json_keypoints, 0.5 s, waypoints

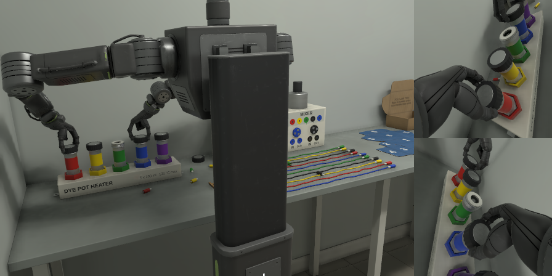R 487 145 179, 0 -1 -100, 61 79 -1, 52, tips 12 7 105, 21 72 105, 5 72 105, -8 33 50, -17 33 45. L 500 413 178, 0 1 -100, -73 68 1, 52, tips 13 -8 105, 20 -73 106, 5 -73 105, -8 -34 49, -18 -33 44. Base. Camera -825 452 528, 88 -40 -27, -43 -90 -4
{"right": {"points": [487.3, 145.8, 298.5, 464.8, 116.2, 178.9, 508.9, 173.6, 178.2], "thumb": [12.1, 7.1, 104.7], "index": [20.6, 71.9, 105.2], "middle": [5.5, 72.3, 105.1], "ring": [-7.7, 33.1, 50.1], "little": [-17.3, 32.7, 45.2]}, "left": {"points": [500.3, 410.8, 298.3, 473.6, 437.1, 178.8, 526.5, 388.0, 177.9], "thumb": [13.5, -7.9, 104.8], "index": [20.4, -72.7, 105.5], "middle": [4.7, -72.8, 105.0], "ring": [-7.9, -33.5, 49.1], "little": [-17.8, -33.2, 44.3]}, "base": [0.0, 0.0, 0.000]}

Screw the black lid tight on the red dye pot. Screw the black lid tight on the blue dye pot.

{"right": {"points": [488.1, 146.2, 299.2, 459.0, 144.8, 179.2, 517.6, 147.0, 179.3], "thumb": [13.8, 23.7, 103.4], "index": [19.3, 62.9, 104.7], "middle": [5.5, 62.1, 103.5], "ring": [-8.6, 33.5, 48.2], "little": [-17.7, 33.8, 43.1]}, "left": {"points": [500.2, 411.3, 298.3, 502.7, 439.8, 178.3, 498.0, 382.5, 178.3], "thumb": [12.8, -25.3, 102.7], "index": [19.6, -61.9, 105.3], "middle": [4.8, -62.8, 104.1], "ring": [-8.4, -35.0, 47.0], "little": [-17.8, -34.2, 43.5]}, "base": [-0.4, -0.4, 0.001]}
